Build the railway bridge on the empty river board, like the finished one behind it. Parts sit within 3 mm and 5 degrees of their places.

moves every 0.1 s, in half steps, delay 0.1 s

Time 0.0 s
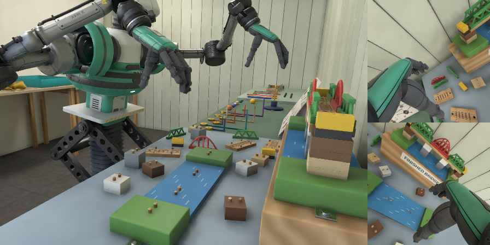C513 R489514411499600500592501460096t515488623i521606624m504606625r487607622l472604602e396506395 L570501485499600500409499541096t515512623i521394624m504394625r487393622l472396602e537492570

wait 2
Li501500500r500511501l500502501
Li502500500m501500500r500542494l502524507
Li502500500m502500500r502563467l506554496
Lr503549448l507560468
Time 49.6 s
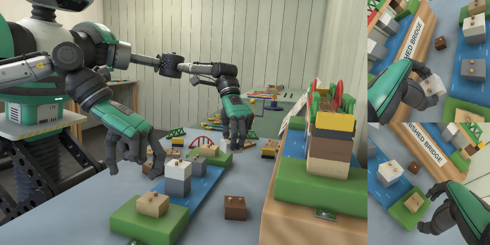C513 R478550369500600499599500487059t515509625i524583626m506584625r490540566l479539559e376518341 L534555434500600500477500597039t515481624i524426625m507426625r490458557l478459551e489506530

L452488484500536500500
L452490484501536502500e503496488
L453494483501536502500
L453496483500536500500
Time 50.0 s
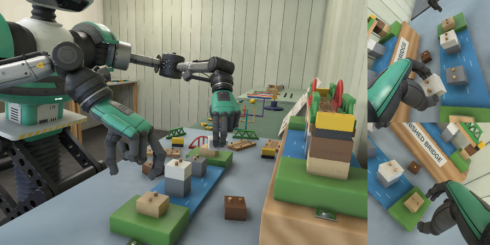C513 R478550369500600499599500487059t515509625i524583626m506584625r490540566l479539559e376518341 L524552431500600500504500600039t515481624i524426625m507426625r490458556l478458551e490506528

L452498486500536500500
L457498486500534500500
L461502486500530500500
L472514491501522502500
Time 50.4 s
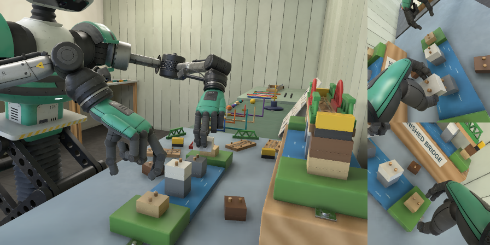C513 R478550369500600499599500487059t515509625i524583626m506584625r490540566l479539559e376518341 L514551427500600500530500596039t515481624i524426625m507426625r490458556l478458551e490507525

L482522495501512502500
L493516499
L498504501500502500500
hold
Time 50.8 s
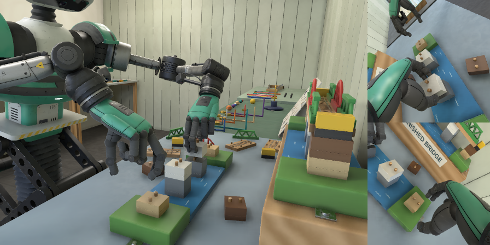C513 R478550369500600499599500487059t515509625i524583626m506584625r490540566l479539559e376518341 L510555426500600500540500592039t515481624i524426625m507426625r490458556l478458551e490509523

hold
L501502502499500498500
L502504504497500497500
L502510504
L501512502
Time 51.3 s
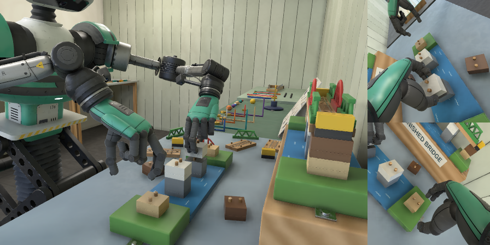C513 R478550369500600499599500487059t515509625i524583626m506584625r490540566l479539559e376518341 L510555426501600499540501591039t515481624i524426625m507426625r490458556l478458551e490509523

L500514500
L500514500
hold
hold
